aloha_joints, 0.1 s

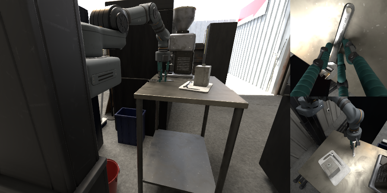R joints 8 6 65 53 -18 68 152, 718 -150 900, 7 -1 -100, -10 -100 0, 33. Torso joints 811. Base. Camera -260 -276 1101, 92 24 -32, 25 -97 0
[0.144, 0.109, 1.142, 0.924, -0.311, 1.180, 2.656, 0.26, 0.811, 0.000, 0.000, 0.000]

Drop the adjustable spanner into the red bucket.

[0.140, 0.118, 1.040, 0.986, -0.325, 1.228, 2.634, 0.00, 0.811, 0.000, 0.000, 0.000]
